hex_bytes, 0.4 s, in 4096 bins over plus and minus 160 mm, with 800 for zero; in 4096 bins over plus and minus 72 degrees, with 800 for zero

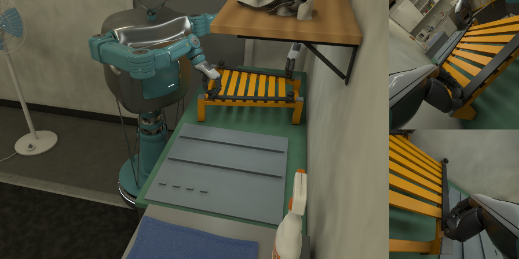R 67 703 1309, 0 100 -1, 80 0 -60, 24, tips 14 26 125, 25 65 126, 7 65 125. L 454 702 1505, 0 100 0, 42 0 91, 23, tips 11 -27 124, 25 -65 125, 7 -65 126. Base. Camera 852, 0 57 82, 100 1 0

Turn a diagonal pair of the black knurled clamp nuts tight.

80A8048087FE80C343AA68037C28058078498018018548057FB7FE8017FC7F9343AAB81B84F8048027C88018077B87FB800800800
